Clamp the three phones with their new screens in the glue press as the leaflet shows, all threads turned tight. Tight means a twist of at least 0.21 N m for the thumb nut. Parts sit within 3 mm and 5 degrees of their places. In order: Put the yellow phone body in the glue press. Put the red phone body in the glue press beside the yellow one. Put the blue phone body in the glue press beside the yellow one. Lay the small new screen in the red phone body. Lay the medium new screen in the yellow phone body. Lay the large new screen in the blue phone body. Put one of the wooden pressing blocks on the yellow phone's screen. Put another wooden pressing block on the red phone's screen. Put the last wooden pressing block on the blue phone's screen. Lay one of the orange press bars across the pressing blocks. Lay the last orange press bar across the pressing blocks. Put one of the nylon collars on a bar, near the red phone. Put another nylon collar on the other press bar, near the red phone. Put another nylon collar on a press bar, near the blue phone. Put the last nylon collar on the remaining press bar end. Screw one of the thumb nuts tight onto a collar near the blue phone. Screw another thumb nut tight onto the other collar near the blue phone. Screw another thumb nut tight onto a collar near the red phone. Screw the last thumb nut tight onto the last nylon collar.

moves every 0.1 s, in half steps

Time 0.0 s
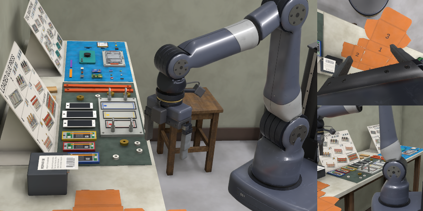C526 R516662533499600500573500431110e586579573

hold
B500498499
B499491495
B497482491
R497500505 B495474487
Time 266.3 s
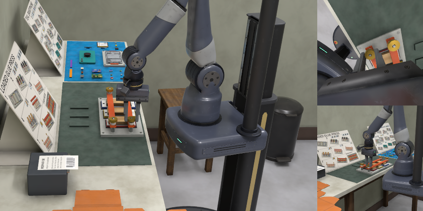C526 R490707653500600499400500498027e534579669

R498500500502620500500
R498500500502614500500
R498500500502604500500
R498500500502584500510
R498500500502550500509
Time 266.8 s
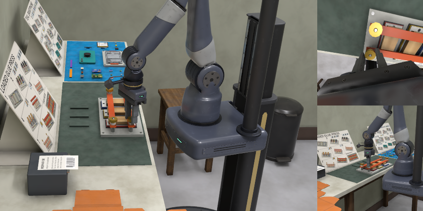C526 R490707653500600500446500584036e534579669

hold
hold
R502498502500492500500
R500498502498452500500
R500500502498408500500
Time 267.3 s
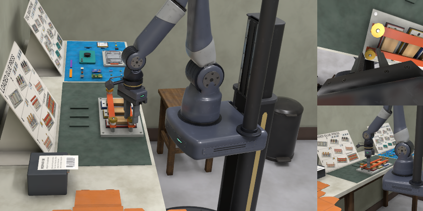C526 R490707653500600500428500570036e534579669

R500500500500388500500
R502500500500386500500
R500500500498386500500
R500500502498384500500
R500498502500386500500
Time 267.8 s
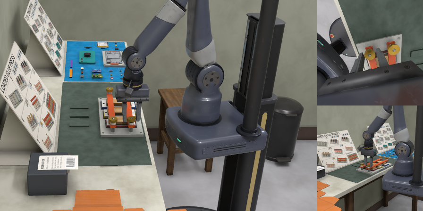C526 R490707653500600500405500469036e534579669

R500498500500384500500
R500500500500384498500
R500500502500386498500
R500500502498384500500
R500500500498382500500
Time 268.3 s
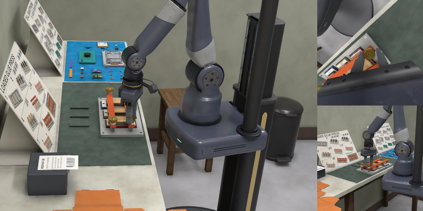C526 R490707653500600500485500401036e534579669

R500500500500386500500
R500500500500386500500
R502498502498386498500
R500498502498382498500
R500500502500384500500
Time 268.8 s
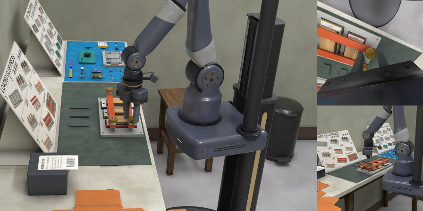C526 R490707653500600500581500441036e534579669

R500500500500384500500
R500500500498384500500
R500500502498384500500
R502500502500384500500
R500498500500384500500
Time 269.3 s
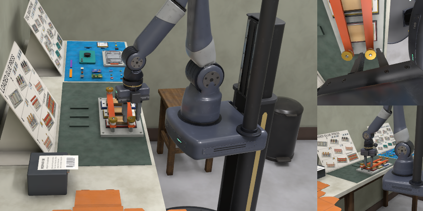C526 R490707653500600500589500545036e534579669

R500498500498384500500
R500500502498388500500
R500500502500400500500
R500500500500420500480
R500500500500454500500
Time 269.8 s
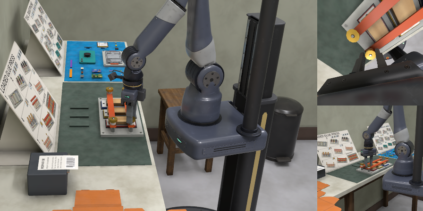C526 R490707653500600500520500598028e534579669

R500500500500484500500
hold
hold
hold
R500500500500550500500
R500500500500598500500
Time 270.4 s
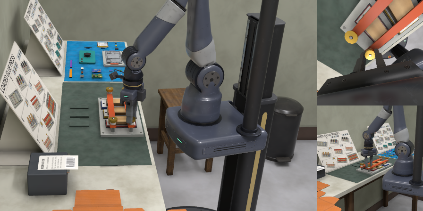C526 R490707653500600500541500591027e534579669

R500500500500614500500
R500500498500618500500
R500500498502618500500
R498500498502618500500
R498500498502618500500
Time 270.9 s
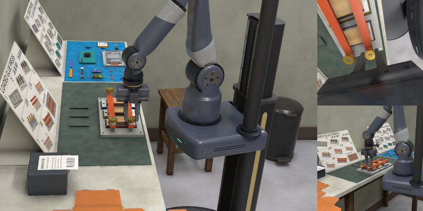C526 R490707653500600500600500506027e534579669

R498500498502618500500
R498500498502620500500
R498500498500616502500
R498500498500618502500
R496500498502618502500
